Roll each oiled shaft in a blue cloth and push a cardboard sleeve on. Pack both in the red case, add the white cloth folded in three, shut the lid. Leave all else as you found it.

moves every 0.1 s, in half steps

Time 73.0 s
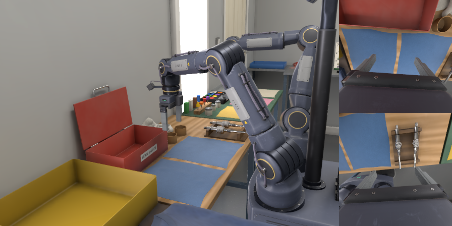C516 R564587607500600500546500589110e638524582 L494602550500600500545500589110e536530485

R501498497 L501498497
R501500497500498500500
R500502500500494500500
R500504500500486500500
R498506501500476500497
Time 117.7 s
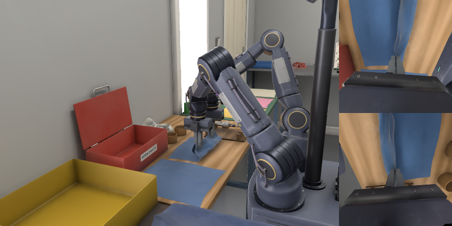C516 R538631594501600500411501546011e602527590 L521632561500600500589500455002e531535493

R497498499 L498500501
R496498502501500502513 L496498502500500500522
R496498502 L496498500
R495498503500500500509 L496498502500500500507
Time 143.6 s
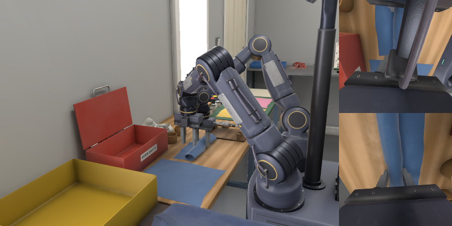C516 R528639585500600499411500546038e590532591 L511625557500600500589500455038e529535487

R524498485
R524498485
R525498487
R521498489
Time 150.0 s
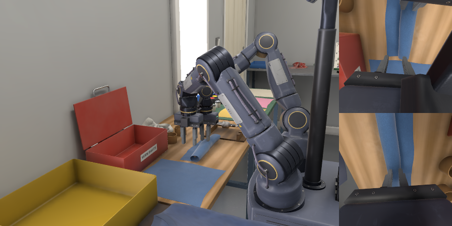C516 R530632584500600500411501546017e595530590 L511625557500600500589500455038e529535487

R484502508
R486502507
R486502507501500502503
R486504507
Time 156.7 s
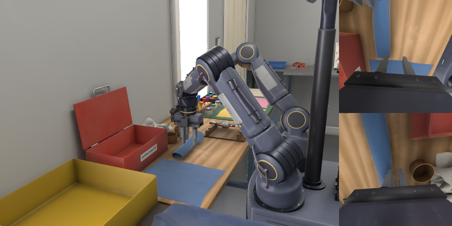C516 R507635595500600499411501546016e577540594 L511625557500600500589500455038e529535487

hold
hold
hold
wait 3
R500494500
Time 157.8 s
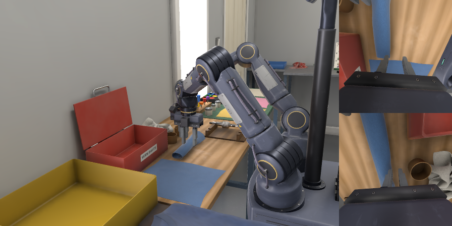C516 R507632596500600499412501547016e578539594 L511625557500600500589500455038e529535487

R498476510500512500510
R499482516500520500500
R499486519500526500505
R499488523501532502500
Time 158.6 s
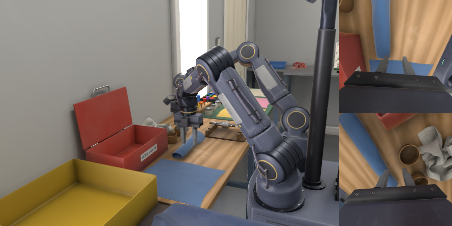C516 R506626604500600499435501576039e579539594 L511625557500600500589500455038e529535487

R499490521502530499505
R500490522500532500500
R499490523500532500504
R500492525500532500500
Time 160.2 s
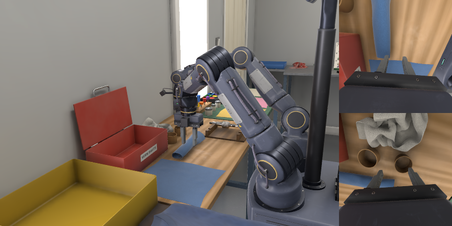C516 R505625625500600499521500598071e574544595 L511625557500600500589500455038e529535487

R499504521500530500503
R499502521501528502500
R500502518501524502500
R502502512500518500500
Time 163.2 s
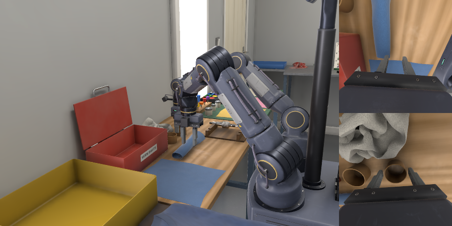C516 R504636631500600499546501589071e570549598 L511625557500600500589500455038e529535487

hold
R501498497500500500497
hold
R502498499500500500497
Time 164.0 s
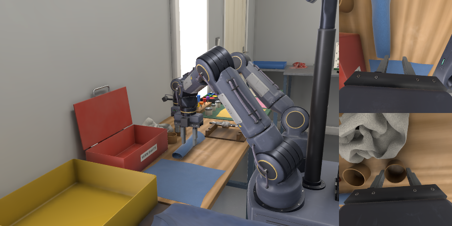C516 R504636631500600499546501589059e569549598 L511625557500600500589500455038e529535487

hold
hold
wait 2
R502494499
R502488499
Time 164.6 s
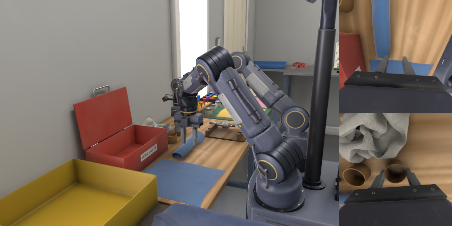C516 R504636631500600499546501589058e570548598 L511625557500600500589500455038e529535487

R502476499
R504468498
R508464498495500503500
R512466496489500506500
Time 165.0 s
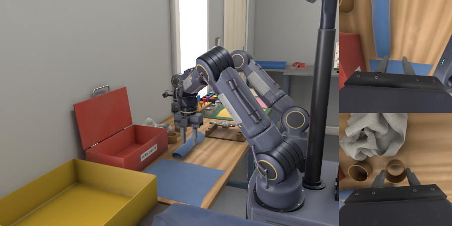C516 R505630631499600498546502589058e572546598 L511625557500600500589500455038e529535487

R519468497482500509500
R523472497476500510500
R529474499472500512500
R529474496472500515500 L502498499501500502503
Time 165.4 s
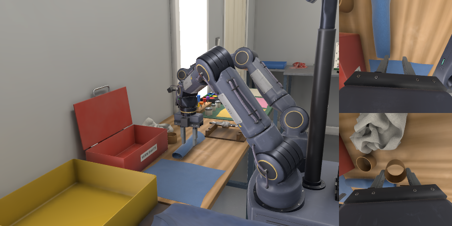C516 R509624631492598482545519587058e579545603 L511625557500600500589500455038e529535487

R531474495472500515500 L501498502
R529472496472500515500 L499498507501500502506
R529474496472500515500 L496500518
R530472498472500515500 L497500529501500502504
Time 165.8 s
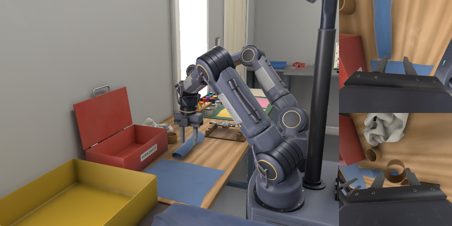C516 R514619630482592465542539582058e588544608 L511625558499600500589501455044e529535489

R529474496472500515500 L495498539502500504500
R530472498470500516500 L494498544503500505504
R529476494472500515500 L494498544505500504500
R526480493473500514500 L494500544505500504503
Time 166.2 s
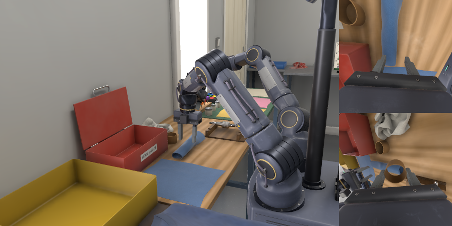C516 R521614630472579445536562570058e595545613 L510625568496600501589504455052e529538496

R523482488473500514500 L498500544503500505500
R521484489472500515500 L503502544503500505504
R520486487470500516500 L510502540503500505500
R520486487470500516500 L514504536503500505503
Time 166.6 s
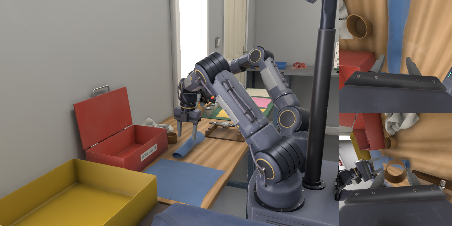C516 R525610628464563431529578556058e599547617 L510626577493600503589508455059e529541503

R522486486472500515500 L519504535503500505500
R522486486472500515500 L521506536505500504503
R522486486470500516500 L520506535505500504500
R521486489470500516500 L519506528503500505500
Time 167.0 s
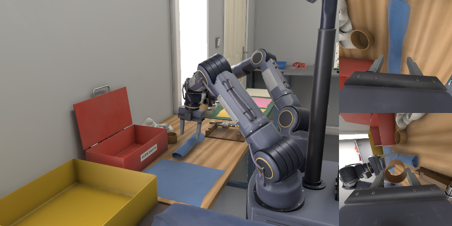C516 R530608626458542420519591538058e603550621 L514627585490599505589512455065e532543509

R523486488472500515500 L513502520
R523486488472500515500 L510500511501500502500
R521486489472500515500e506520515 L504500503
R519486490473498514500
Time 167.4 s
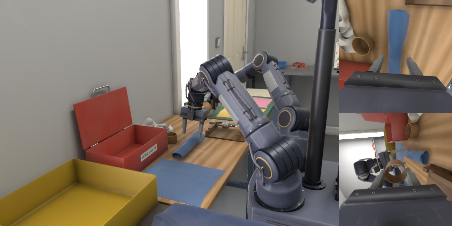C516 R534605624455520413509598517058e606554625 L516628588488599506588513455065e533544512

R518486491475498513500
R518488491479500511500
R515492494484500508500
R509494495489500506500
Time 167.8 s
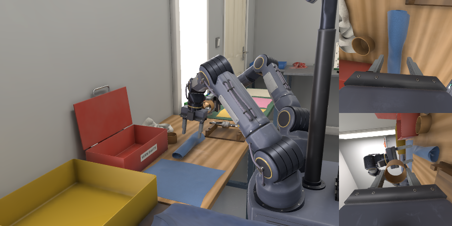C516 R538603623454504411502600503058e608557627 L515628589488599506588513455065e533544512

L501498497
hold
R501498497
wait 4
L500498496
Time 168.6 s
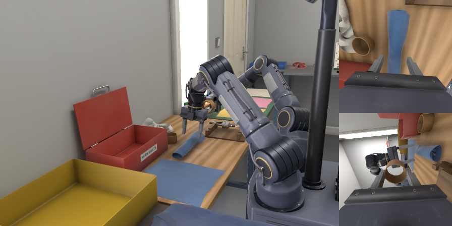C516 R538603623454500411500600500058e608558628 L515628588488599506588513455065e533544512

hold
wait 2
L501500497
L499504498
L498510501
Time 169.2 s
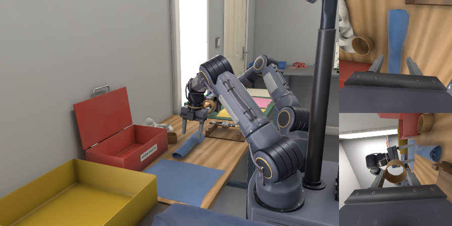C516 R538603623454500411500600500058e608558628 L515628588488599506588513455065e533544511

L498514501
L497518499
L496520500501500502497
L496520500501500502497
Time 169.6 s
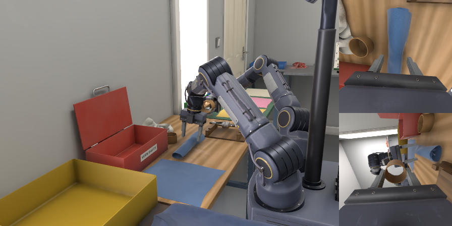C516 R538603623454500411500600500058e608558628 L514632589488599506588514455065e533545513

L497520499
L497520499
L497520499
L499518498
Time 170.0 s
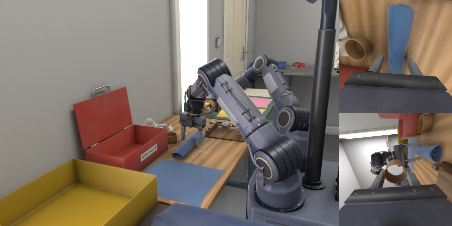C516 R538603623454500411500600500058e608558628 L514637589487599506588514455065e532547514

L499514498
L500508500
L500504500
hold
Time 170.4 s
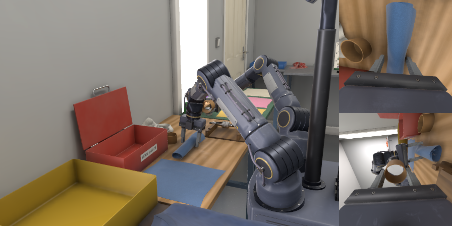C516 R538603623454500411500600500058e608558628 L513639590487599506588514455062e531548515

hold
hold
L503498496502500499495
hold
hold
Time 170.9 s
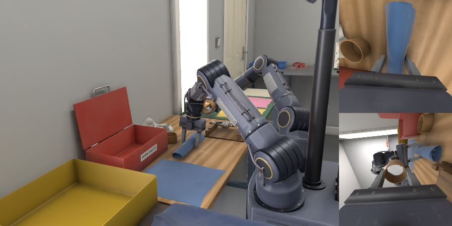C516 R538603623454500411500600500058e608558628 L514639589488599507588514455057e531548515

hold
L499498498500500500492
hold
hold
hold
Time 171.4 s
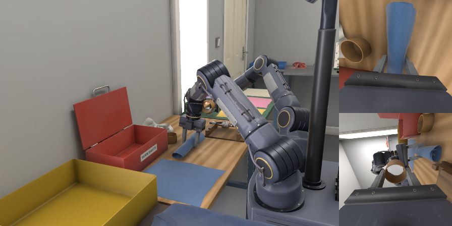C516 R538603623454500411500600500058e608558628 L513639590488599506588514455049e531548515

L501500497500500500492
hold
hold
L501498497
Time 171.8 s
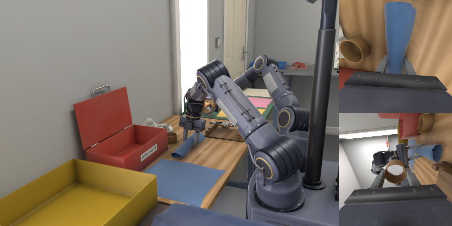C516 R538603623454500411500600500058e608558628 L513639589488599506588514455042e531548515

L501498497500500500490
hold
hold
hold
L501498497500500500490
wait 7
L501496497
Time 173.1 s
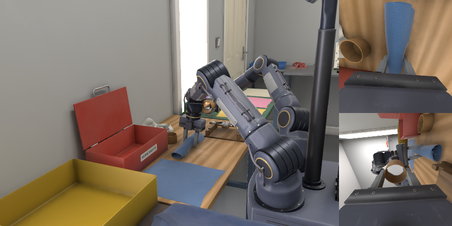C516 R538603623454500411500600500058e608558628 L513639589488599506588514455040e531548515

L501494497499500498500
L502488499498500496500
L502484499497500495500
L501478497498500492500
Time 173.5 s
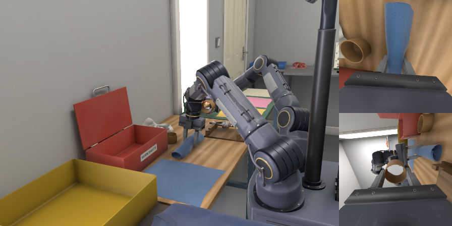C516 R538603623454500411500600500058e608558628 L514638590490599504589511455040e531549515

L501474497498500492500
L501472497496500493500
L504476498497500495500
L501484497498500496500
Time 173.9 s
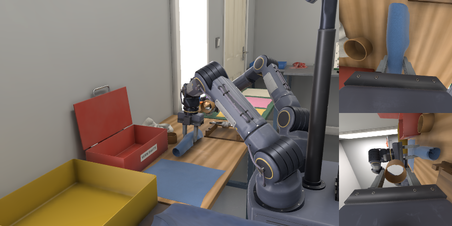C516 R538603623454500411500600500058e608558628 L514634589496600502589505455040e530549515

L501490497499500498500
L501494497499500498500
hold
hold
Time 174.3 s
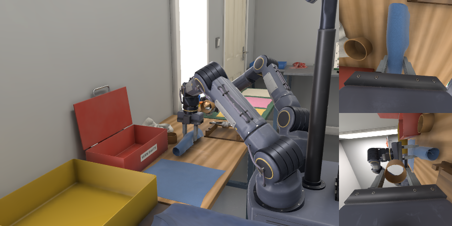C516 R538603623454500411500600500058e608558628 L514633589497600501589503455040e529550515

hold
L502492495499500498500
L503488492498500496500
L502482487498500492500
L505478484495500487500
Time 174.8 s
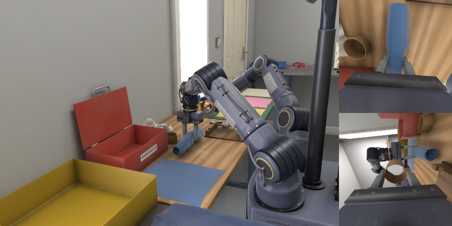C516 R538603623454500411500600500058e608558628 L514632588500600500589500455040e529550514

L505474479492500484500
L506472477491500482500
L507468474490500481500
L508468476490500481500
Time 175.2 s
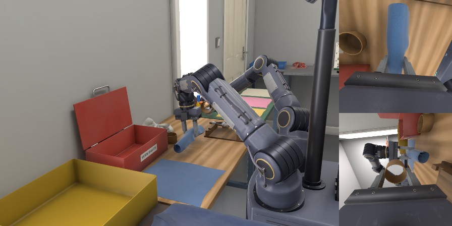C516 R538603623454500411500600500058e608558628 L515627584513599494588486455040e526551513

R502498495 L506470477491500482500
R502500490 L508472476491500482500
R503502485 L508470476491500482500
R504502478 L507472474490500481500
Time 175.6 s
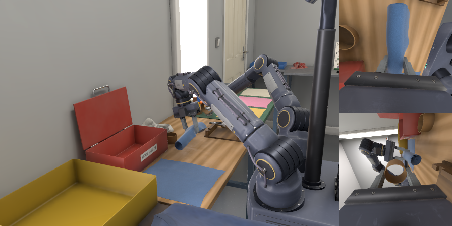C516 R538603622454500411500600500058e608557627 L517621580526596487585471457039e524552513

R505504470 L508474473490500481500
R505506466 L510476472490500481500
R506508463 L511476474491500482500
R506508463 L509476475491500482500
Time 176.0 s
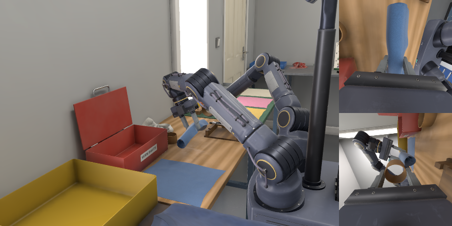C516 R539605616454500411500600500058e609555626 L518617574539590480580457459039e521554512

R506508463 L509476475491500482500
R507508465 L508476473490500481500
R506506468 L508476473490500481500
R503504471 L510476472490500481500
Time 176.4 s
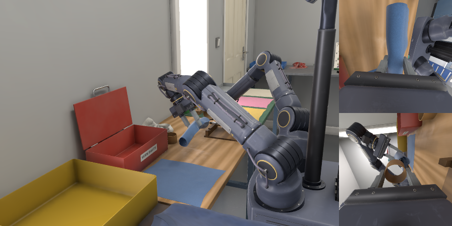C516 R540607609454500411500600500058e610552624 L520612569550582474574443463039e519556512

R502504478 L511478474492500484500e505498504
R503502485 L507480478495500487500e517488511
L505484488497500490500
L502490495
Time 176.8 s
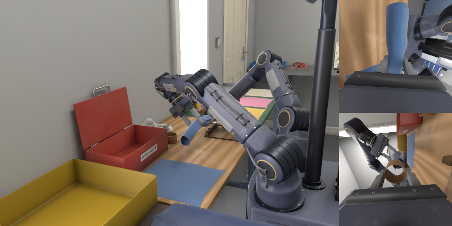C516 R541608606454500411500600500058e611552624 L522609566558576471568435466039e521555512

hold
L500496496
hold
hold
R500500496
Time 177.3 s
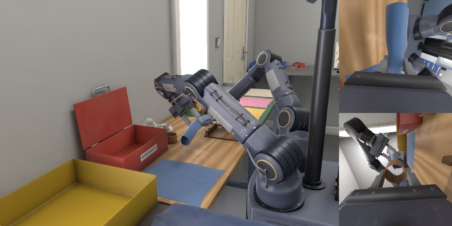C516 R541608606454500411500600500058e610552624 L522609566559576471567435466039e521555512

R499500494
R498502492
R496504488
R495506487
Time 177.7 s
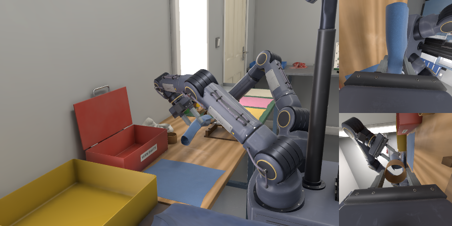C516 R540609604454500411500600500058e610552624 L522609566559576471567435466039e521555512

R494504485
R496504484
R496504484
R494502485
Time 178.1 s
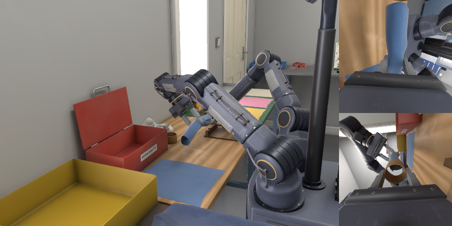C516 R539610602454500411500600500058e609552624 L522609566559576471567435466039e521555512

R493500483
R493500483
R493498483
R493498483
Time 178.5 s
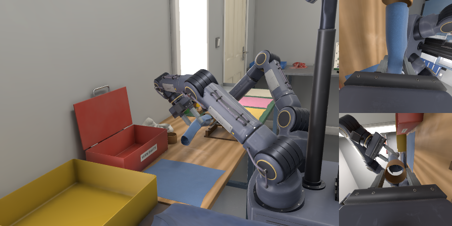C516 R537610599454500411500600500058e609552624 L522609566559576471567435466039e521555512

R494498485
R494498485
R494498485
R494496485
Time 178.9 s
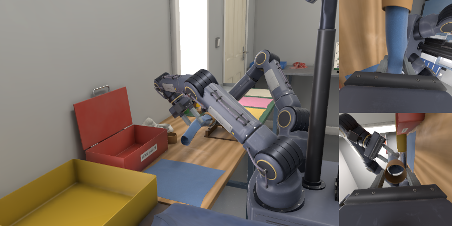C516 R536610596454500411500600500058e608551623 L522609566559576471567435466039e521555512

R494496485
R494498485
R495498487
R496498488
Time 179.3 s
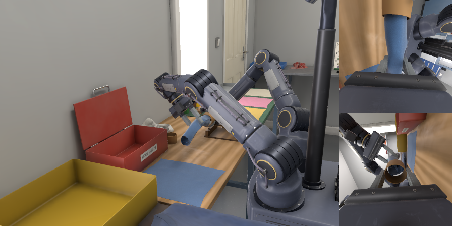C516 R534610594454500411500600500058e607551623 L522609566559576471567435466039e521555512

hold
hold
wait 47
R500498496
R499498494
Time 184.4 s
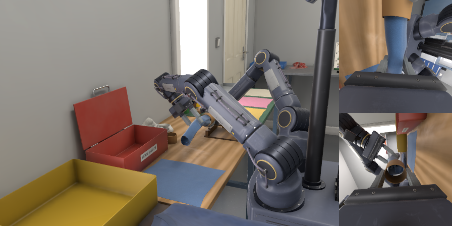C516 R534610593454500411500600500058e607551623 L522609566559576471567435466039e521555512

R497496490
R496496488
R495496487
R495496487
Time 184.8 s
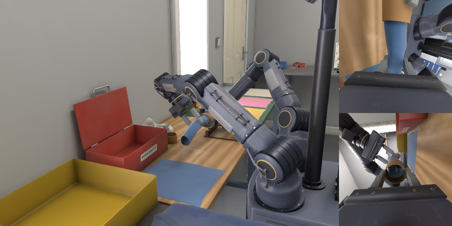C516 R533610592454500411500600500058e607550622 L522609566559576471567435466039e521555512

R495496487
R494496485
R494496485
R494494485
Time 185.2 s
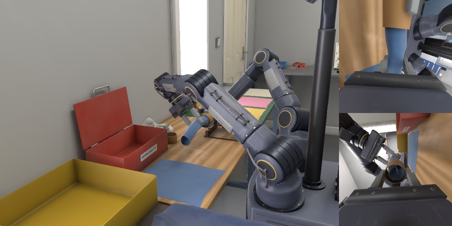C516 R532609589454500411500600500058e606550622 L522609566559576471567435466039e521555512

R493494486
R493496486
R494496485
R494496485
